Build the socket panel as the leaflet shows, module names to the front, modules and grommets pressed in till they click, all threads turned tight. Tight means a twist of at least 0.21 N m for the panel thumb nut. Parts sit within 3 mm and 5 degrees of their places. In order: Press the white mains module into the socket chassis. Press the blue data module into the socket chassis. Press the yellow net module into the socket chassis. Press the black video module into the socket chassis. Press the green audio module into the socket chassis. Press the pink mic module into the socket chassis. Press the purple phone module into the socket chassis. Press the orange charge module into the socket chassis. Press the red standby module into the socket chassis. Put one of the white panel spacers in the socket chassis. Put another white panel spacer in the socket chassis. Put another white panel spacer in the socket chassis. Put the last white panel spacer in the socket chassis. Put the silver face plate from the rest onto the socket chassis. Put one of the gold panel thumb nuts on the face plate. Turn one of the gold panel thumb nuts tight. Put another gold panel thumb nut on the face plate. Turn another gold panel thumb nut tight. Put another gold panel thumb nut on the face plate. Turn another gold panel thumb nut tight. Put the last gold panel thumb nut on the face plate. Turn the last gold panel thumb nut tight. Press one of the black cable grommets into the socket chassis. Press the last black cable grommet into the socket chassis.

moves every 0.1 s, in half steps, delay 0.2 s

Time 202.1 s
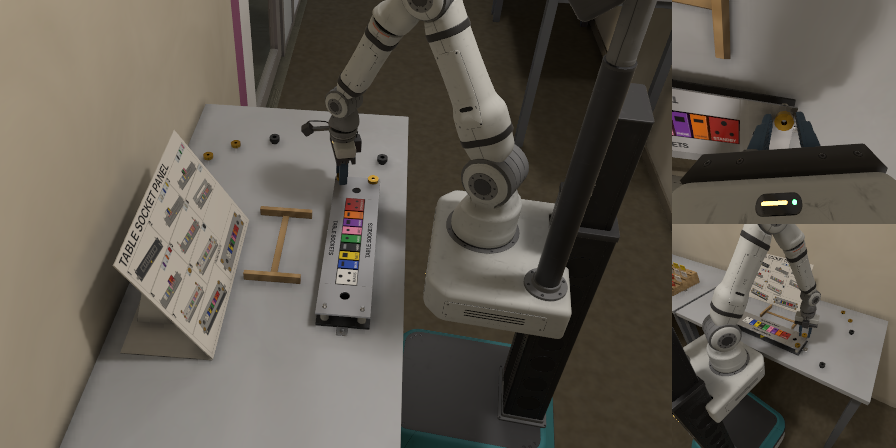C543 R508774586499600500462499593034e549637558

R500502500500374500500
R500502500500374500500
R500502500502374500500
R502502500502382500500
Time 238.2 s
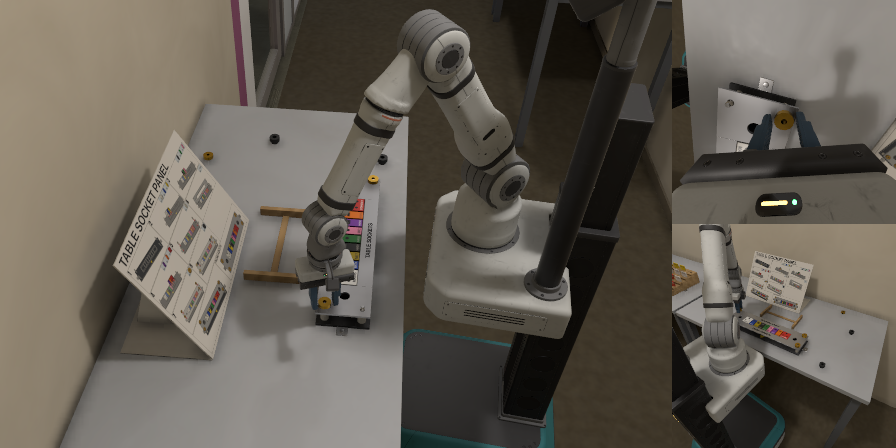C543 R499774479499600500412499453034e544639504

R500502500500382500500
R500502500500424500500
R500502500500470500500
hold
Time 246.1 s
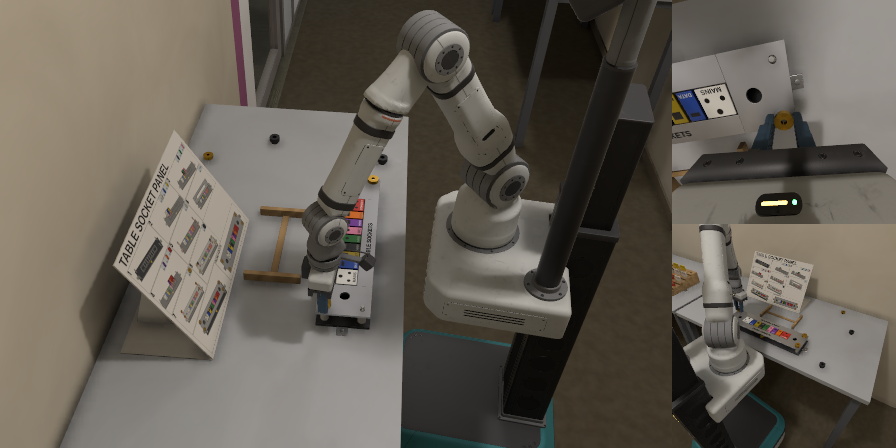C543 R499774479499600500482500402026e544639504

R500502502500526500496
R500502502500574500500
R500504502500610500500
R500504502500624500500
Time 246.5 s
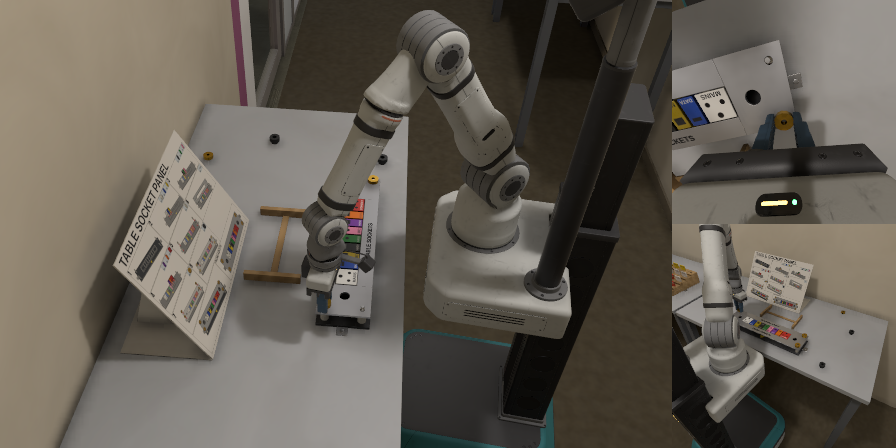C543 R499774479499600500461499408025e544639504

R500504502500628500500
R500504502500628500500
R500504502500628500500
R500504502500628500500
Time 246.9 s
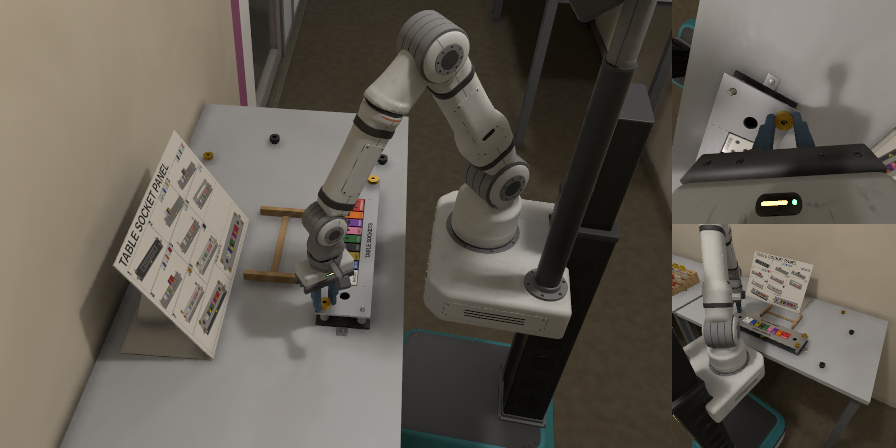C543 R499774479499600499404499472025e544639504

R500504502500628500500
R500504502500626500500
R502504502500626500500
R502504502500628500500
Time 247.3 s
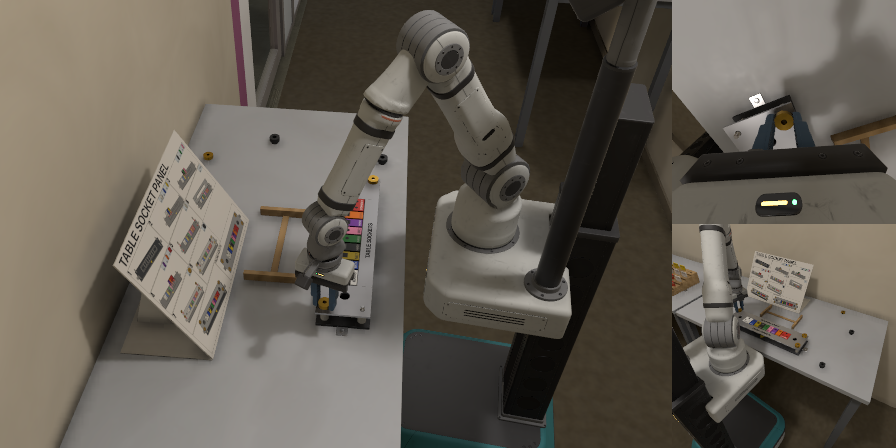C543 R499775479499600499418500557025e544639504

R502504502500628500500
R502504502500628500500
R502504502500628500500
R502504502500628500500
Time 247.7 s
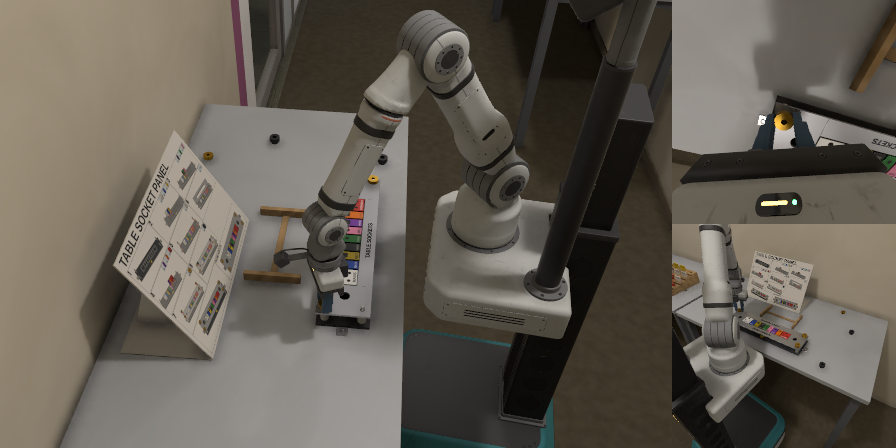C543 R499775479499600499493500600025e544639504

R502504502500626500500
R500504502500626500500
R500504502500628500500
R500504502500628500500
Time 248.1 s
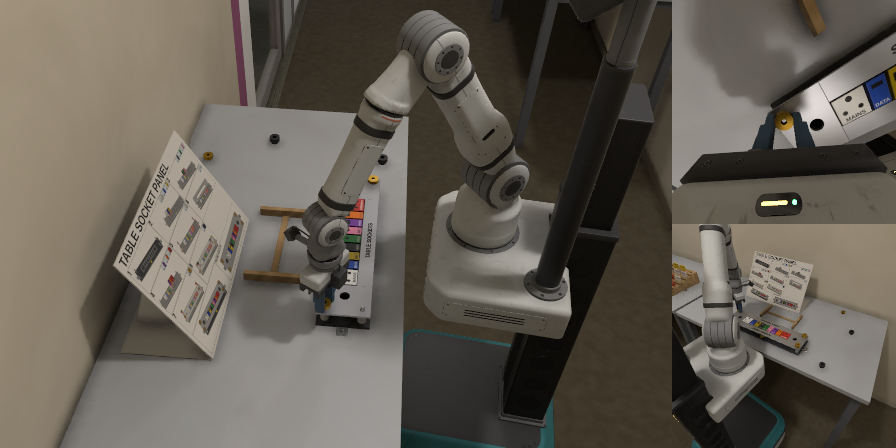C543 R499775479499600500573501569025e544639504

R500504502500628500500
R500504502500628500500
R500504502500628500500
R500504502500626500500
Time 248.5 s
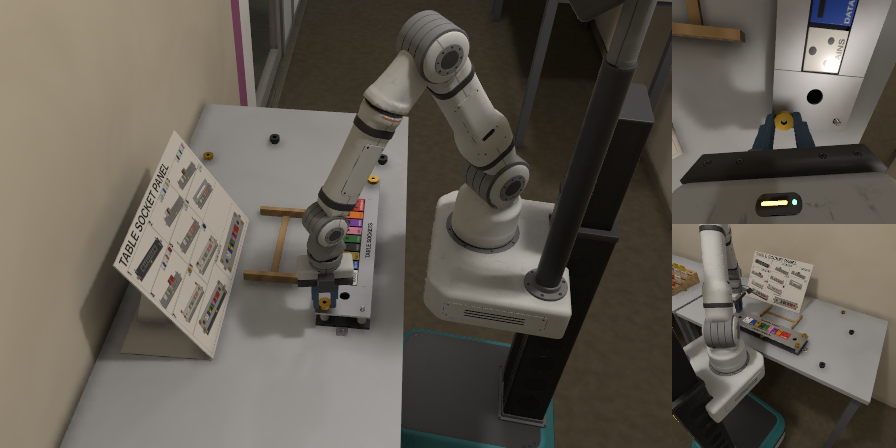C543 R499775479499600500599501486025e544639504

R500504502500574500510
R500504502500480500509
R500502502500406500500
R500502500500376500500
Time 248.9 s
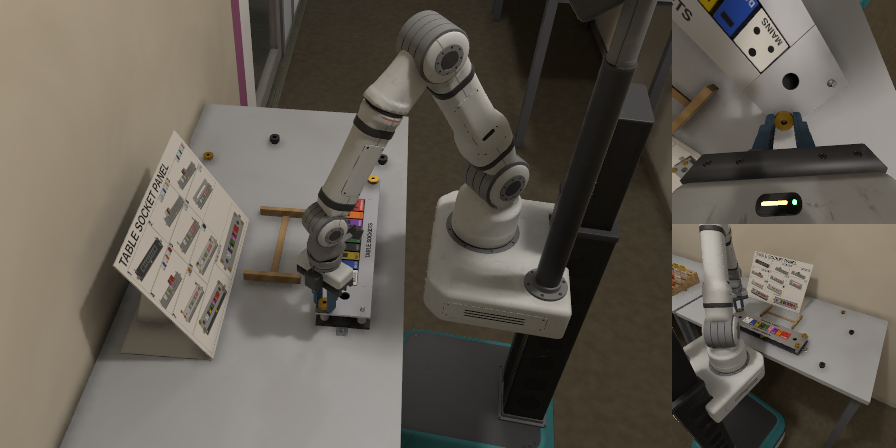C543 R499775479499600500583500444028e544639504

R500502500500374500500
R500502500500374500500
R500502500500374500500
R502502500500372500500
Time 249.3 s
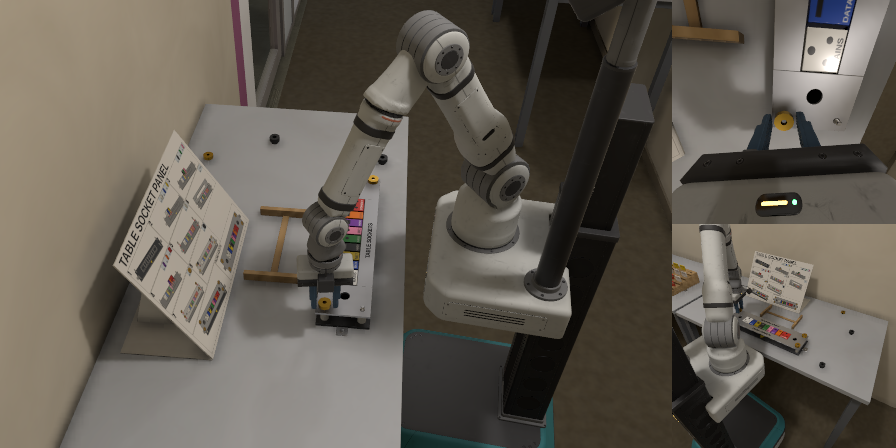C543 R499775479499600500596501528034e544639504

R502502500500372500500
R500502500500374500500
R500502500500374500500
R500502500500374498500
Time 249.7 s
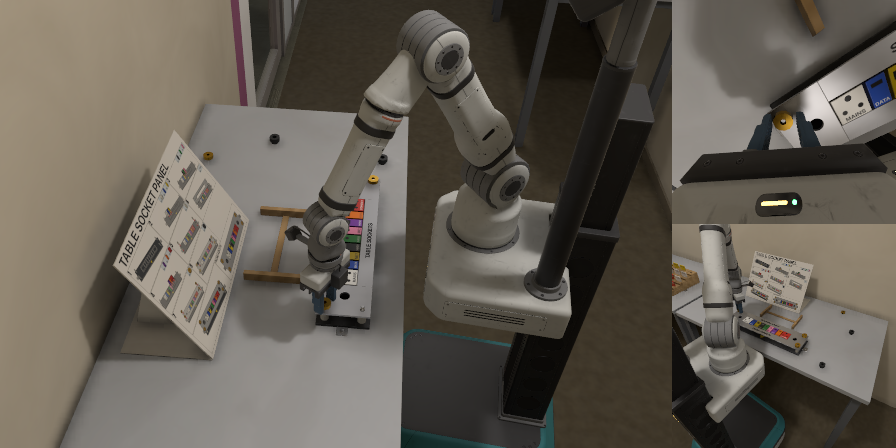C543 R499775479499600499537501593034e544639504

R500502500500374498500
R500502500500374500500
R500502500500372502500
R500502500500372500500
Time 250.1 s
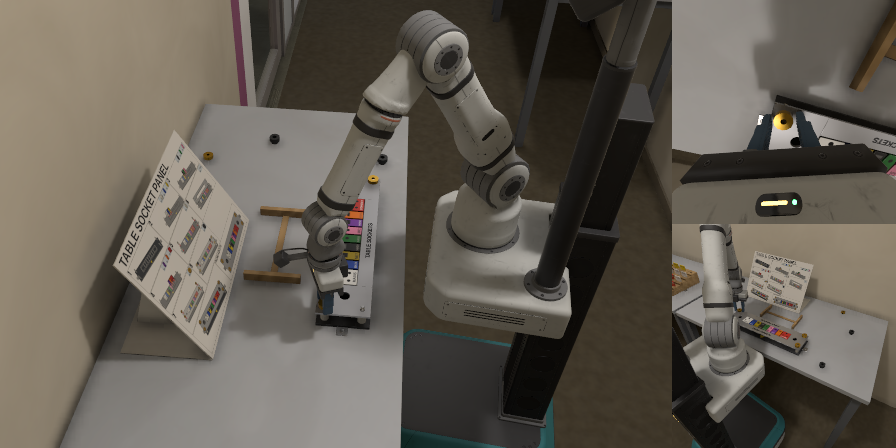C543 R499775479500600499451500587034e544639504

R500502500500374500500
R500502500500374500500
R500502500500374500500
R500502500500374500500
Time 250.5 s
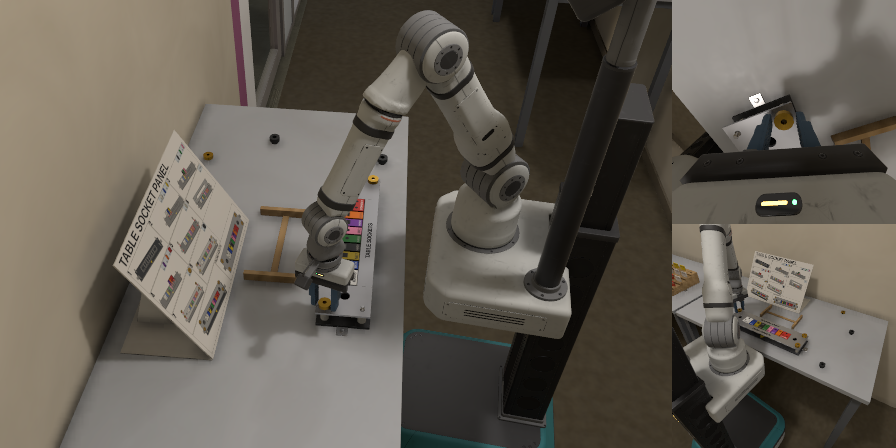C543 R499775479500600499401500516034e544639504

R500502500500374500500
R500502500500374502500
R500502500500426502466
R500502500500522500500
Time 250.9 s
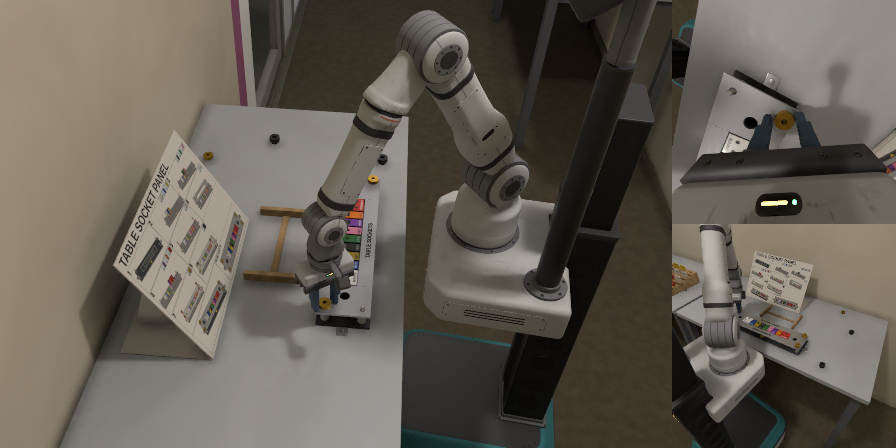C543 R499775479499600500426499433034e544639504

R500502500500596500500
R500502500500624500500
R502502500500626500500
R502502500500626500500
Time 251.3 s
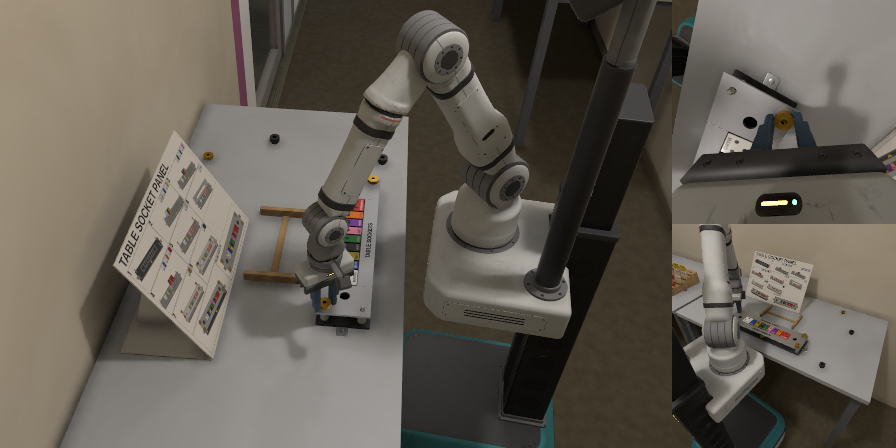C543 R499775479499600500404499471027e544639504

R500502500500626500500
R500502500500626500500
R500502500500628500500
R500502500500628500500
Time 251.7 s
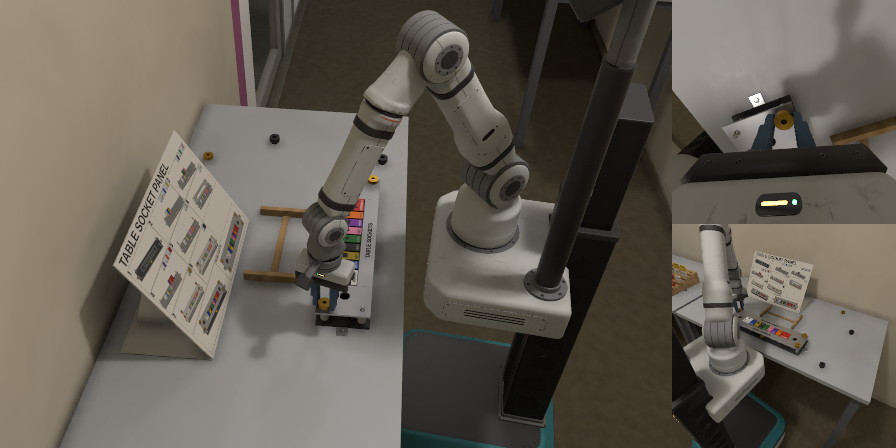C543 R499775479499600500417500556027e544639504

R500502500500626500500
R500502500500626500500
R500502502500614500500
R500502502500590500500
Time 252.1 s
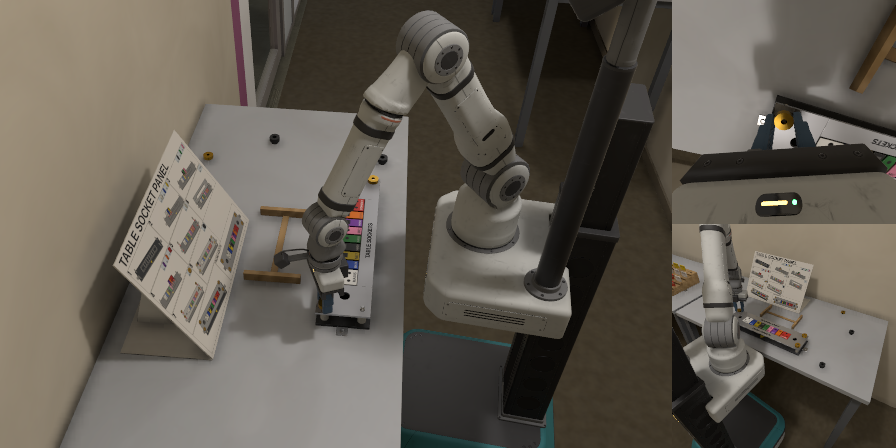C543 R499775479499600500492500600027e544639504

R500502502500570500500
R500502502500564500500
R500502502500564500500
R500502502500564500500
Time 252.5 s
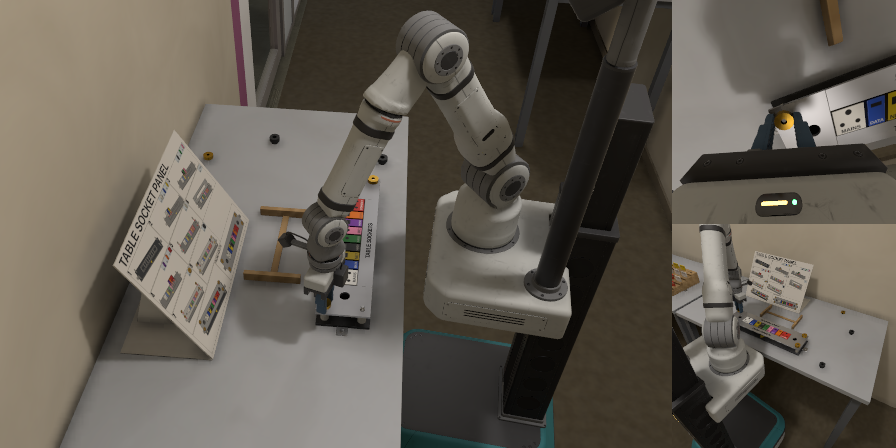C543 R499775479500600500547501588027e544639504

R500502502500562500500
R500502502500562500500
R500502502500562500500
R500502502500562500500
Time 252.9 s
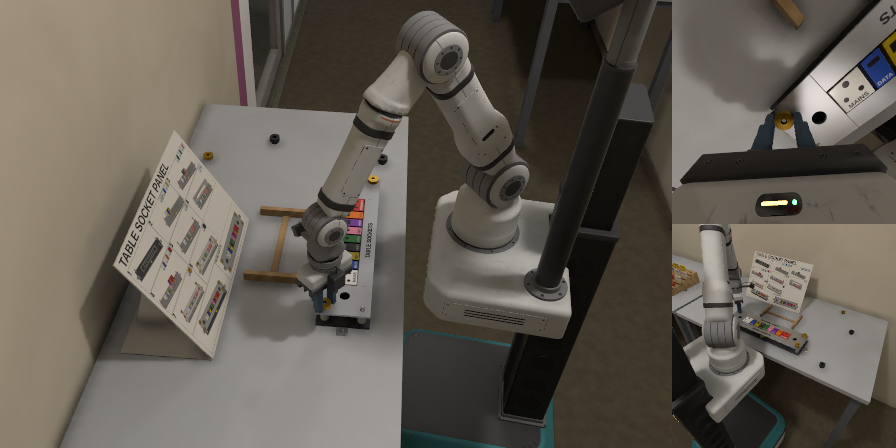C543 R499775479500600499580501559027e544639504

R500502502500564500500
R500502502500564500500
R500502502500550500500
R500502502500526500500
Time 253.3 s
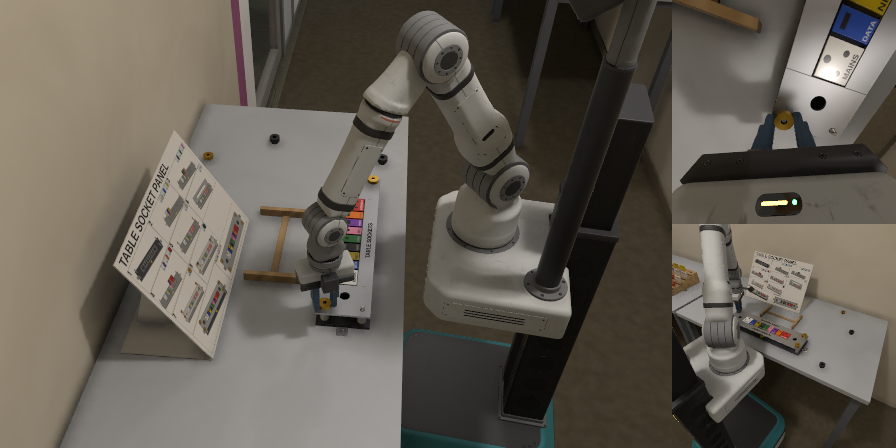C543 R499775479500600499598501519027e544639504

R500502500500486500500
hold
hold
hold
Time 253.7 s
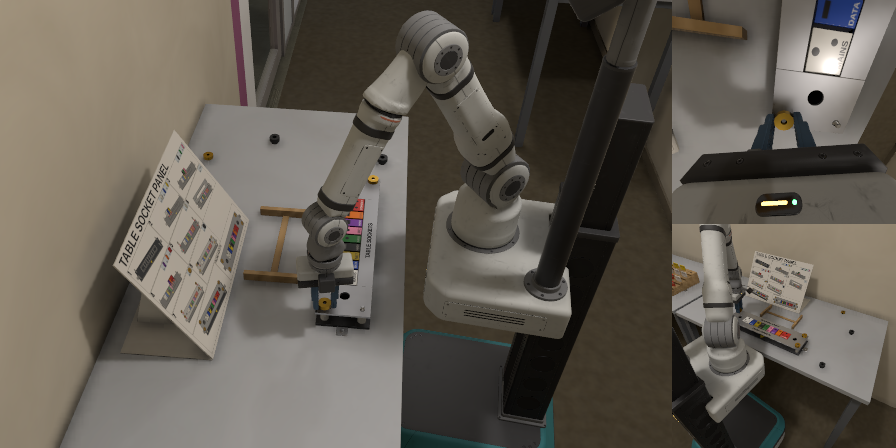C543 R499775479500600499599501516027e544639504

hold
R500502500500512500500
R500502502500528500500
R500502502500536500500
R500502502500534500500
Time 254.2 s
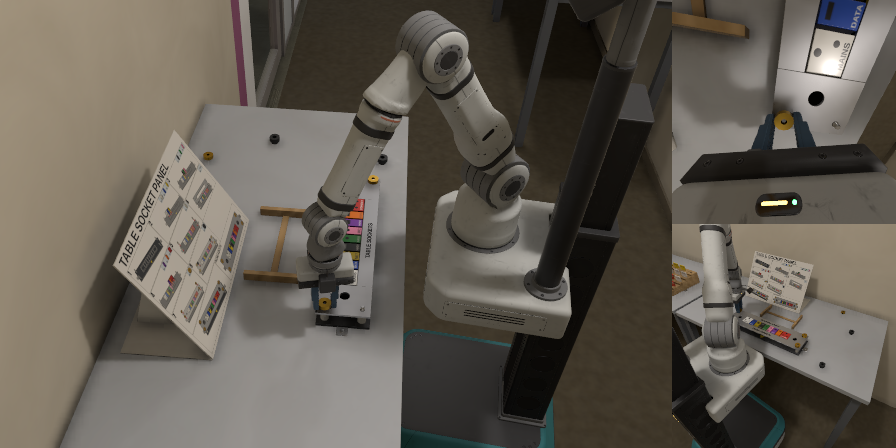C543 R499775479499600499600501509026e544639504

hold
hold
R500502500502506500500
hold
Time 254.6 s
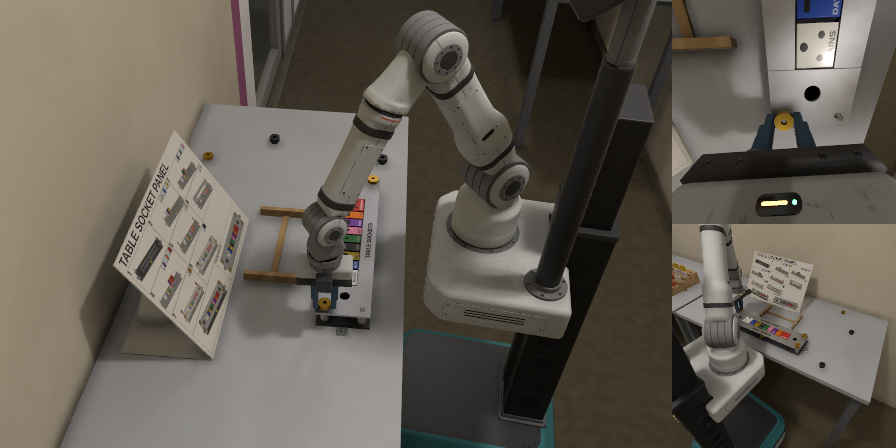C543 R499775479499600499600500496027e544639504

hold
R500502500500504502513
hold
R500502500500502500500
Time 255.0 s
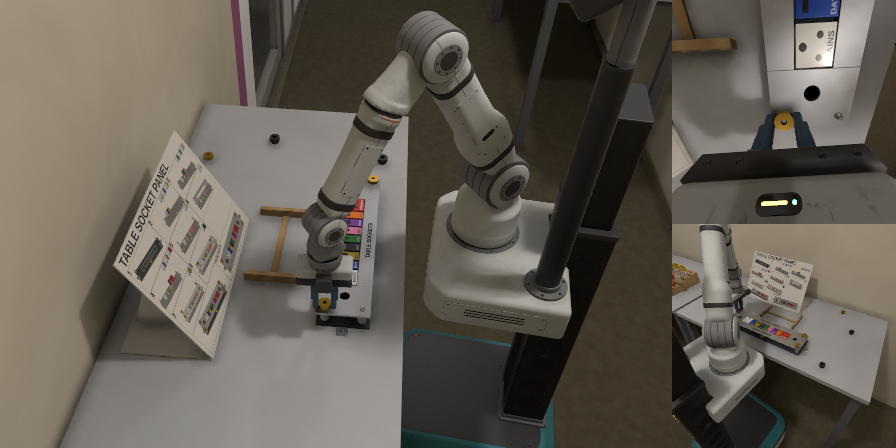C543 R499775479499600500600501495027e544639504

hold
R500498500
R500484500500498500500
R500470502500492500500
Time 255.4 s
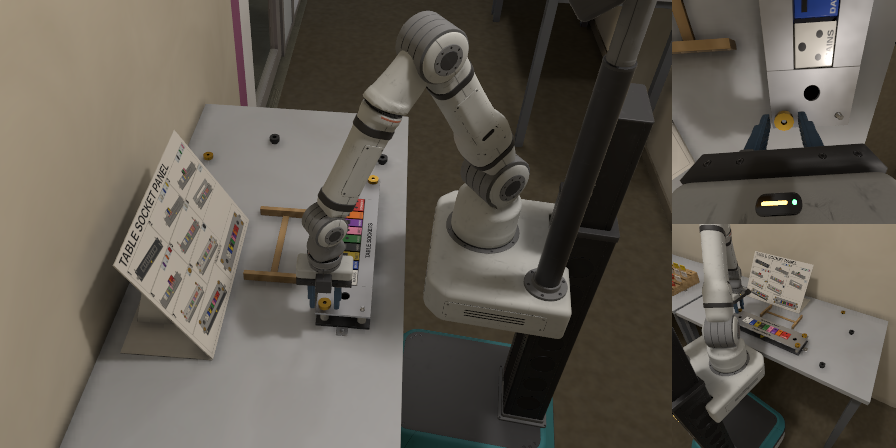C543 R499775479499600500600501494040e544639504

R492466513498472500500
R484472528498448500500
R467480554498428500500
R454486577498418500506
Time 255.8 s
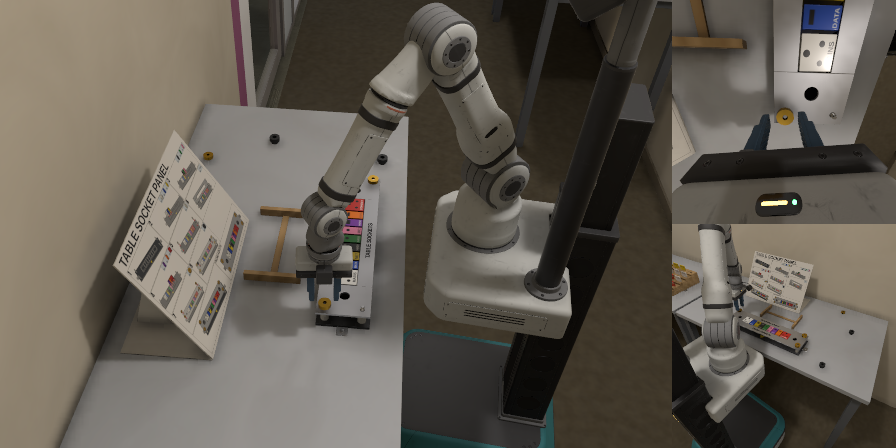C543 R498768482499600499599501513040e548636508

R444492596498414500500
R441496606498412498500
R436500613498412498500
R433502619498412498500
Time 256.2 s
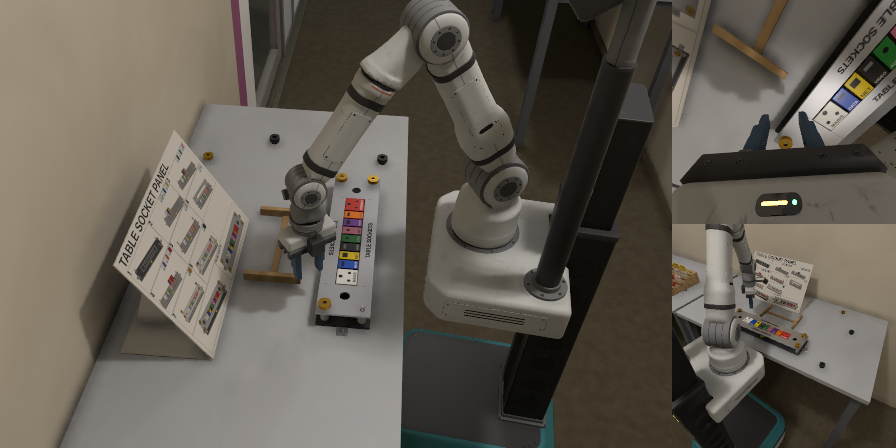C543 R487766500501600498575501567046e544636517

R431504623500412498500
R431506623500414498500
R429506622500414498500
R429508622502416498500
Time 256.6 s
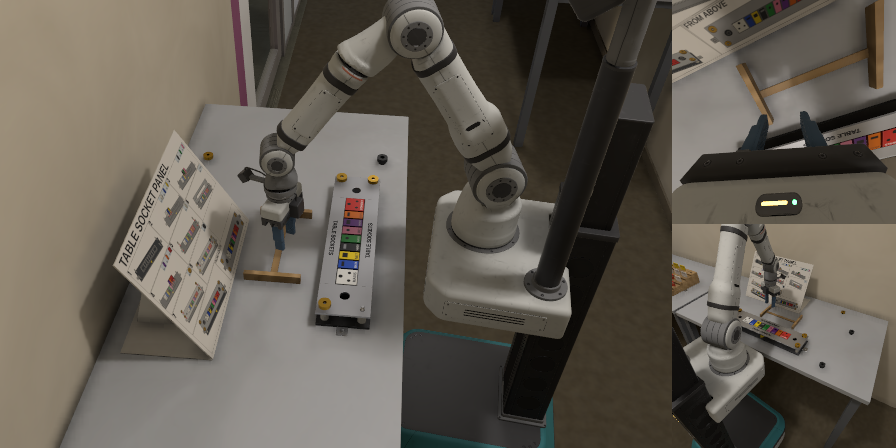C543 R473766525504600498522501597046e535640528

R429508622502416498500
R429510622502418496500
R428510624502416496500
R428512624504416498500
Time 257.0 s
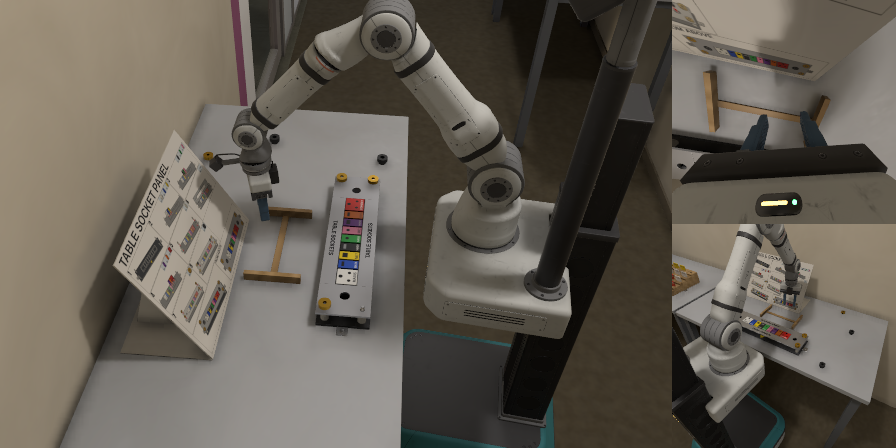C543 R459767550506600501464501593046e525648539

R428512624504416500500
R429514622504416500500
R427516622504414498500
R425516622504414498500
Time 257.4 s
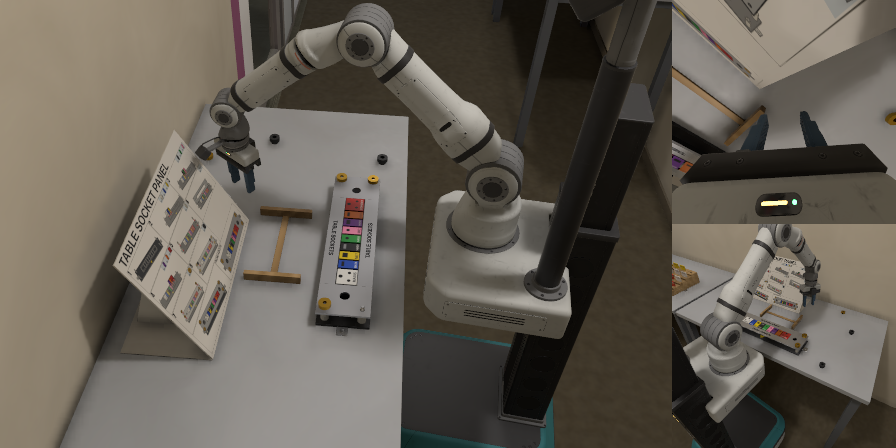C543 R444769576504600507418500558046e516659551

R425518622504410500500
R427520620506408503500
R427522616506404503500
R430522608506404503500
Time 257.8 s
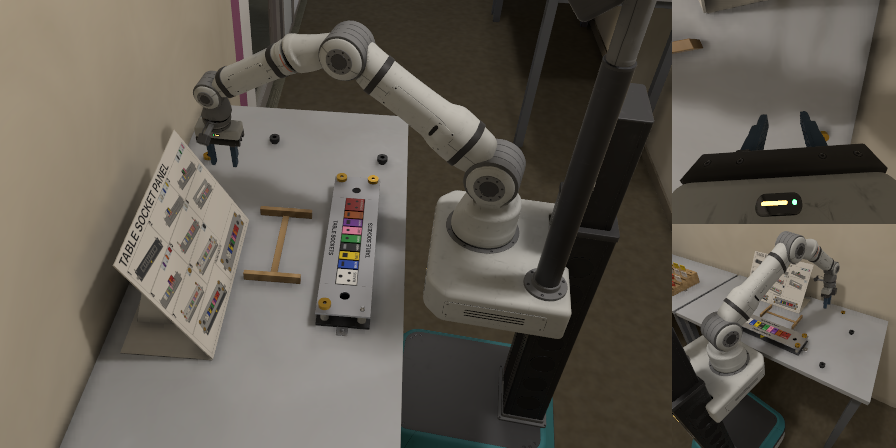C543 R430771601499599511400500499046e508676563

R445524586504414502500
R461522558504430502500
R477516527504450502500
R489512511502468502500
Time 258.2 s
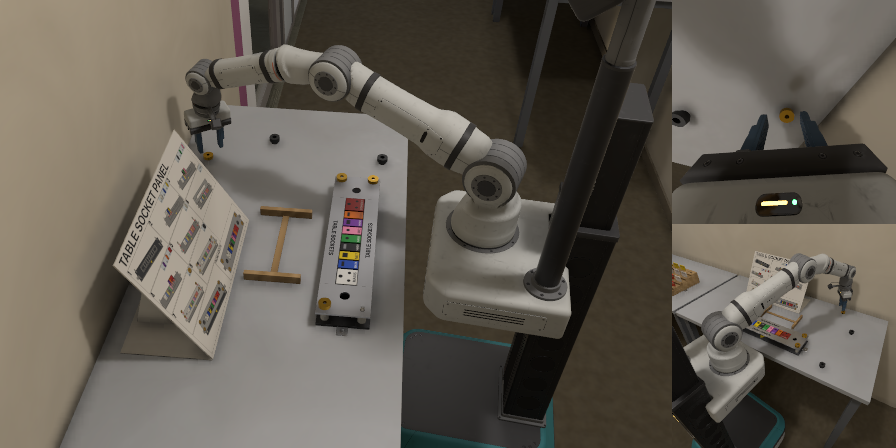C543 R419775619492599511418500443046e504694573

R496506503
R500504502500496500500
R500502500
hold
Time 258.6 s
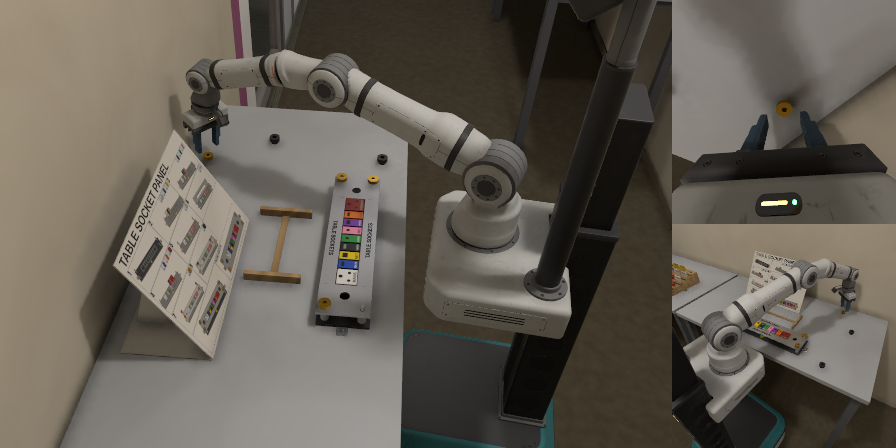C543 R417777621490599510427500431046e504697574

R500504498
R500516498
R500528498
R500534500500502502500
R500534500502502502460
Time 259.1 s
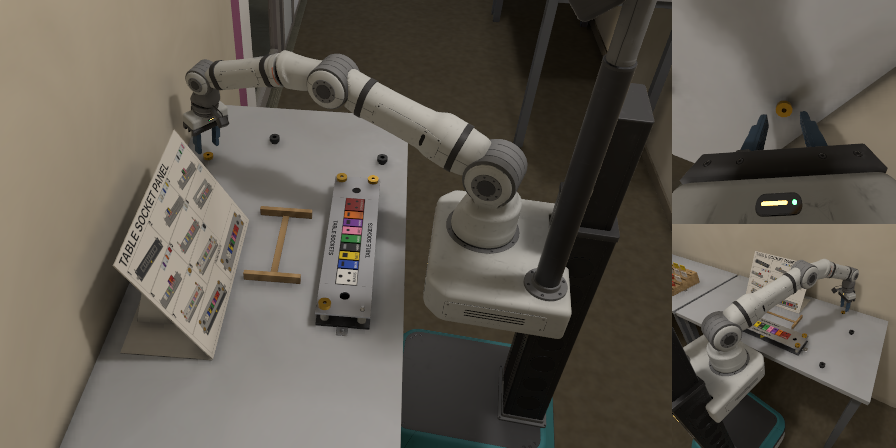C543 R417778620490599510427500431046e503698574

R500524500500500500460
R500514498500500500460
R500506500500500500460
R500504500500500500467
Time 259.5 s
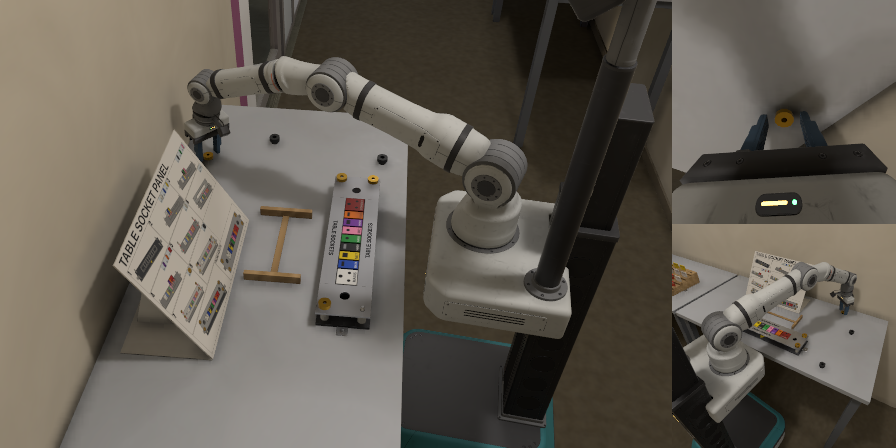C543 R417784620490599510427500432038e503700574

R500502500
hold
hold
hold
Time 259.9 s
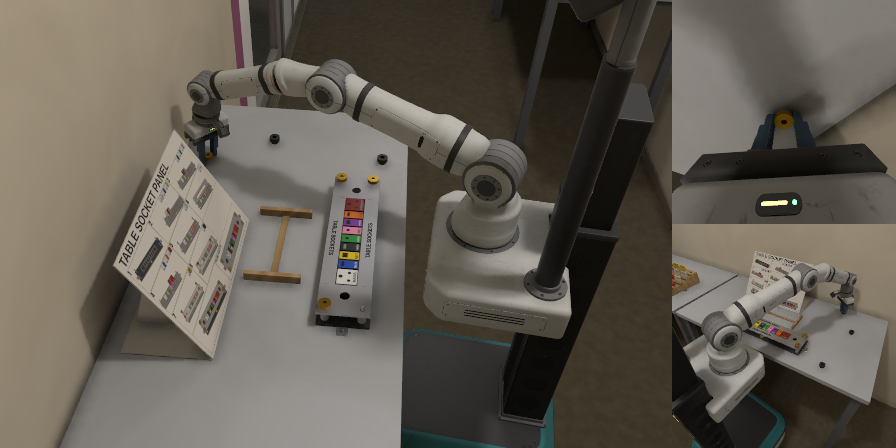C543 R417785620490599510427500432027e503701574

R500486498
R505472493
R520464472
R539468448
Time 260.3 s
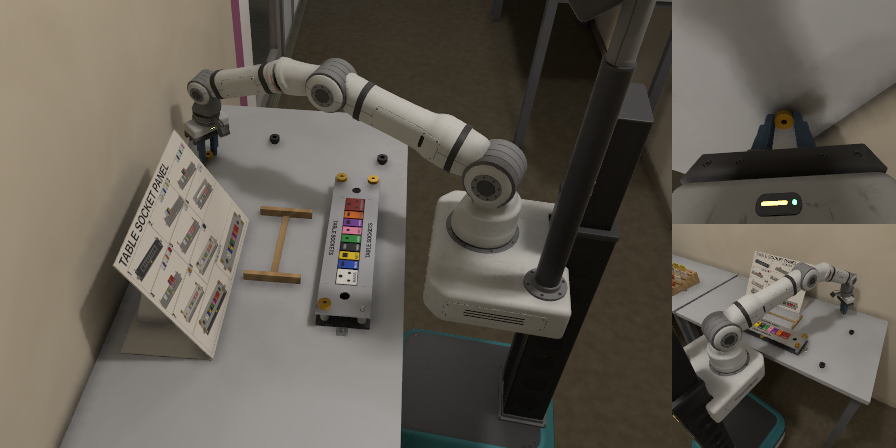C543 R417782620490599510427500432027e503698573

R558472420
R571476400
R578480391
R582482389
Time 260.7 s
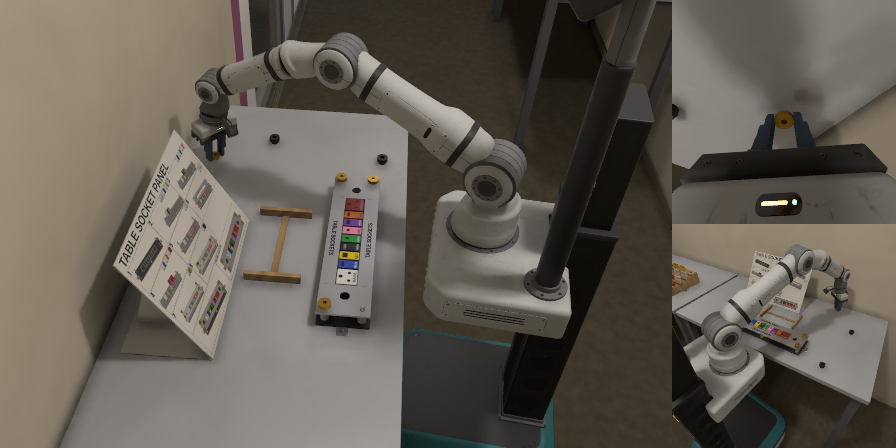C543 R428776605489599511427499432027e509676565

R584486389500498498500
R582488387498494498500
R580490387498488498500
R580490387498484500500
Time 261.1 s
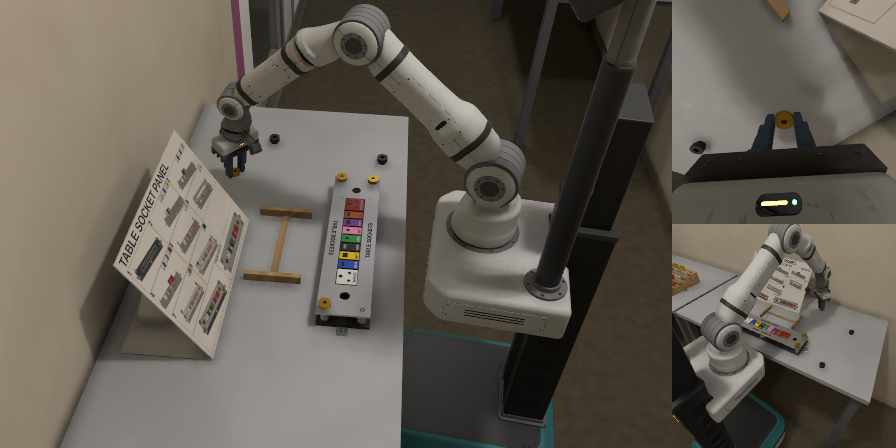C543 R444772582489599511428500431027e519657553

R582490387500480500500
R582492387500478498500
R580494387498474498500
R580494387498470498500
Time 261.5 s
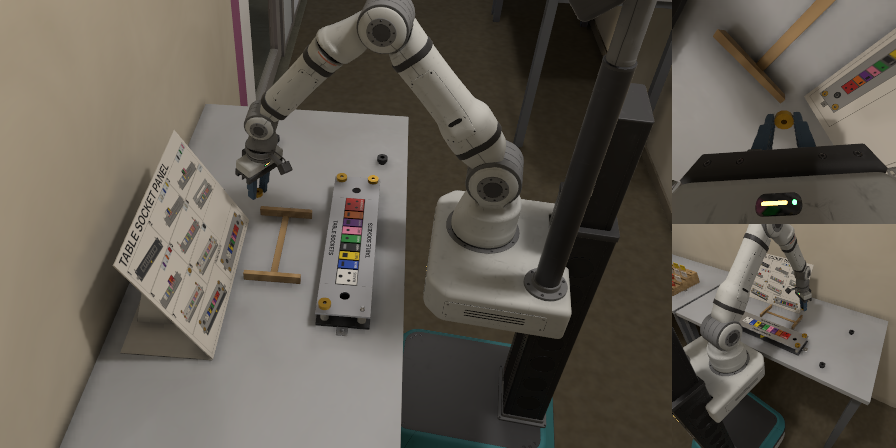C543 R461770559488599510438500422027e530645541

R580494387498466500500
R580494387500464500500
R580496387500464498500
R580496385498462498500
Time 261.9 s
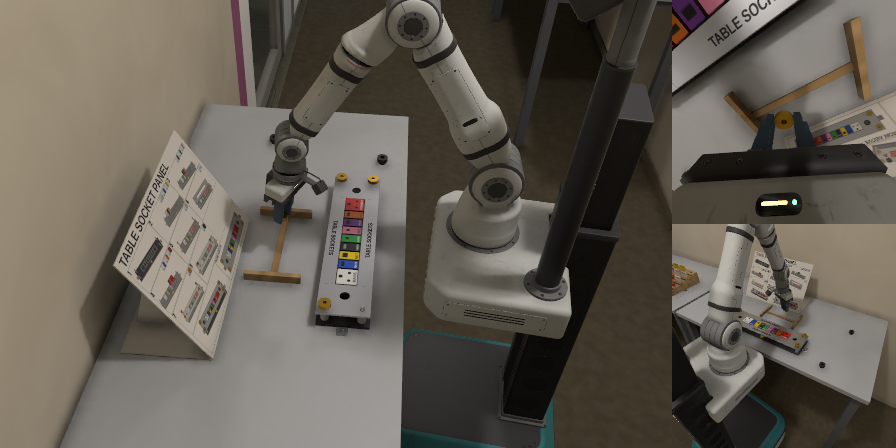C543 R477769536486599506457500410027e541637531

R580498385498458500500
R580500385498456500500
R580500385500454498500
R580502385500454498500
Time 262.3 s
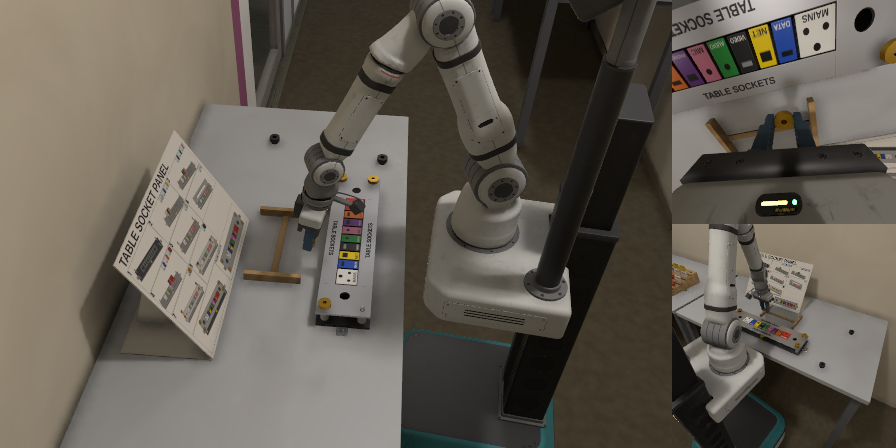C543 R494768513484599502484500401027e552632522

R578504385498454498500
R576506390498454500500
R566508403498458500500
R554510422498464498500
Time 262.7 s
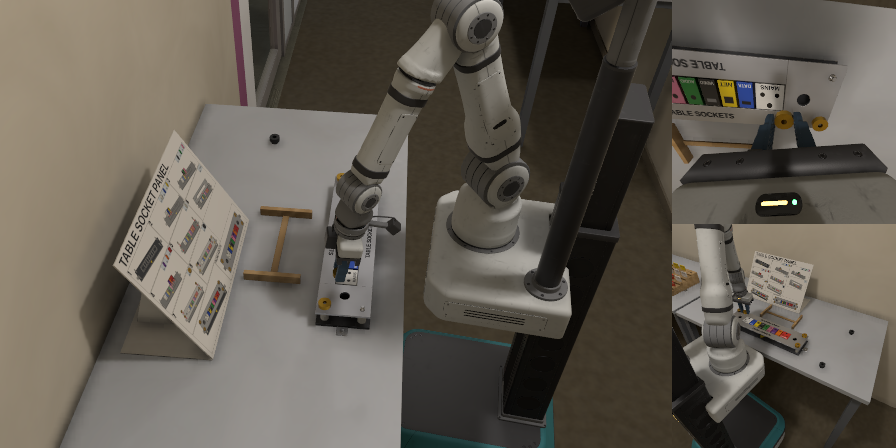C543 R510768490485599498516500401027e560630513

R537514446498476498500
R520514468500486498500
R508510485500494500500
hold
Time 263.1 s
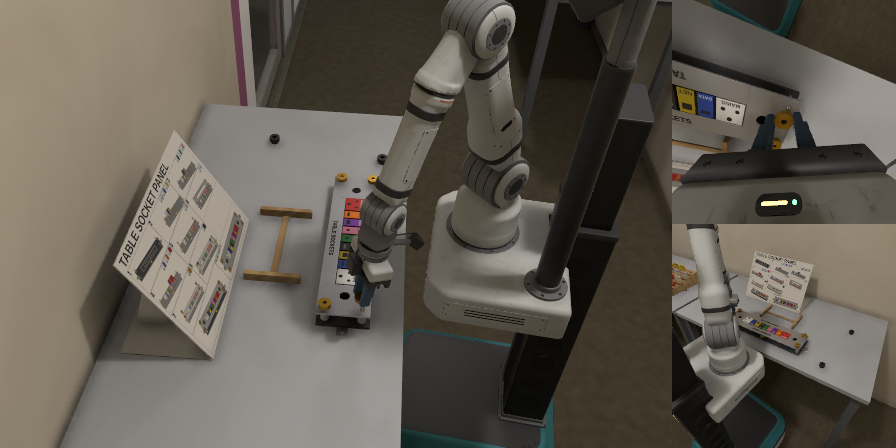C543 R519770478486599495534500406027e562631508

hold
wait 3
R498502498
hold
hold
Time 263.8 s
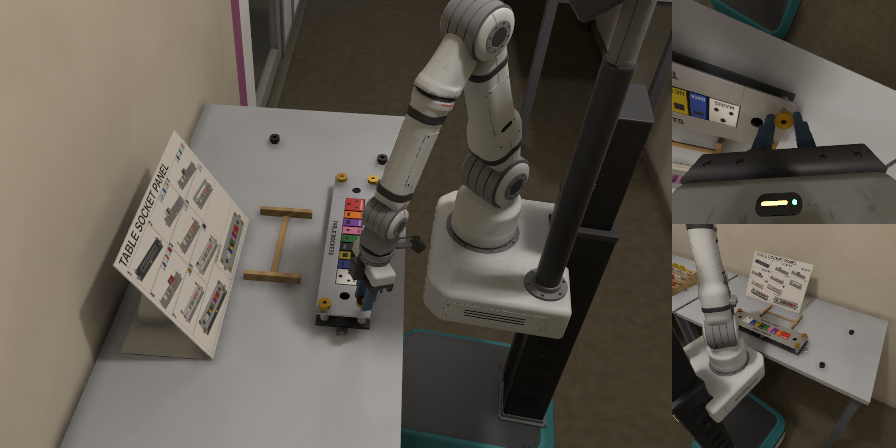C543 R519770477486599495535500406027e562631508

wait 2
R500502502
R502502504
R502506502
R502510500
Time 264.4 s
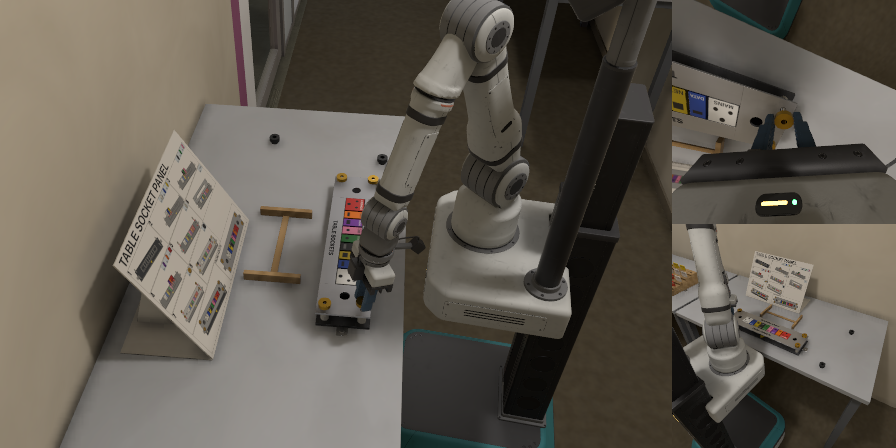C543 R519770477486599495535500406027e562631508

R500514500
R500514500
R500514500
R500512500
